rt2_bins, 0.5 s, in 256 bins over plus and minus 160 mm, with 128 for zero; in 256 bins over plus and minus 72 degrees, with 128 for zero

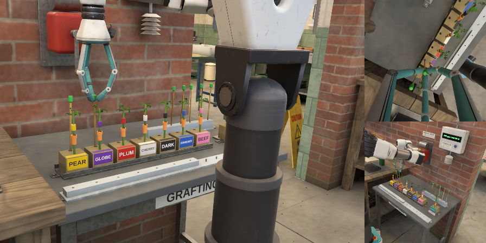R 479 143 200, 0 0 -100, -99 -12 0, 10, tips 0 -13 199, 10 5 199, -9 5 199. Camera -446 414 401, 83 -49 -27, -50 -86 5

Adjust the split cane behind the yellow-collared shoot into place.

0 128 129 142 128 128 128 214 128 122 128 135 133 128 121 132 128
